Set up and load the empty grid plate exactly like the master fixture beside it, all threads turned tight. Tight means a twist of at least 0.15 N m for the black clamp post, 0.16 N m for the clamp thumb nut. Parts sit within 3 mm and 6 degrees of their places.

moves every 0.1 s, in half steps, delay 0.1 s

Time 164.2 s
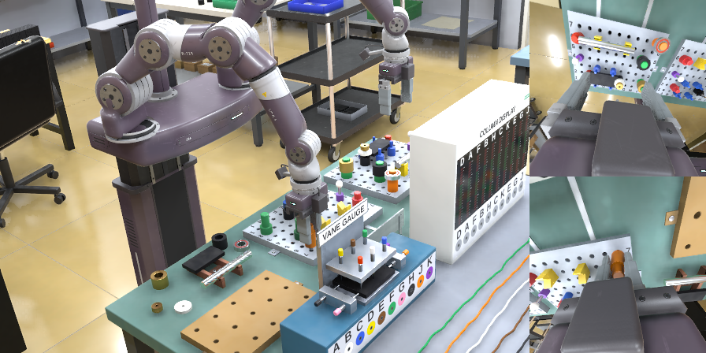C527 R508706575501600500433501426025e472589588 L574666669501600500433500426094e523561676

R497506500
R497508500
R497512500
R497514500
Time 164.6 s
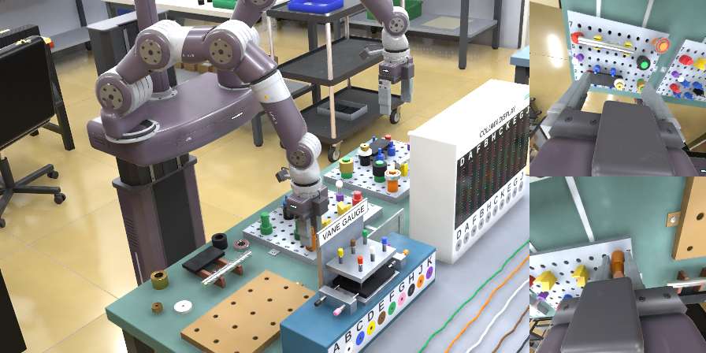C527 R508707574501600500433501426025e473591587 L574666669501600500433500426094e524561676

R496514502
R496512502
R497506500
R497500500500500500511
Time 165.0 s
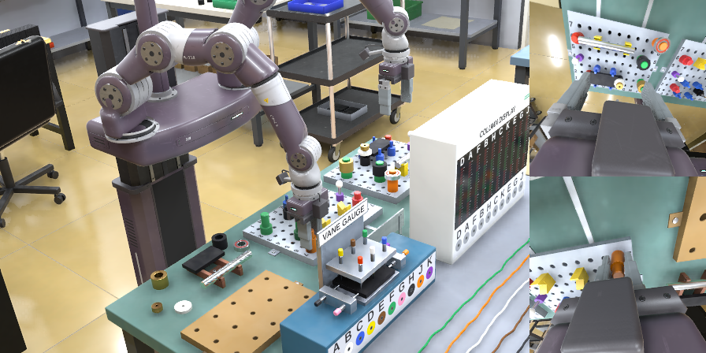C527 R508709574501600500433501426025e473592587 L574666669501600500433500426094e524561676

hold
hold
hold
hold
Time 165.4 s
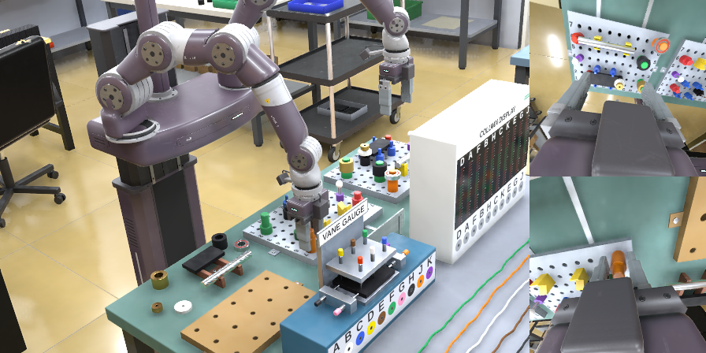C527 R508709574501600500433501426036e473592587 L574666669501600500433500426094e523561676

hold
R497498500
hold
hold
R497484500
